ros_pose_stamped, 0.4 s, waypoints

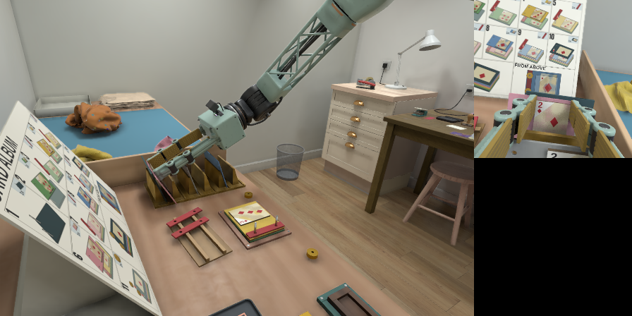R 777 -856 895, 90 0 -44, 0 -100 0, 60. Base. Camera 927 -168 1218, -45 -80 -40, -88 48 3
pose: {position: {x: 0.7768, y: -0.8560, z: 0.8948}, orientation: {x: 0.848, y: 0.000, z: 0.530, w: 0.000}}
gripper: {position: 0.0598}
base: {forward: 0.0000, left: 0.0000, turn_left: 0.000}

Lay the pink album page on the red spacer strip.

pose: {position: {x: 0.7789, y: -0.8568, z: 0.9068}, orientation: {x: 0.848, y: 0.000, z: 0.529, w: 0.000}}
gripper: {position: 0.0587}
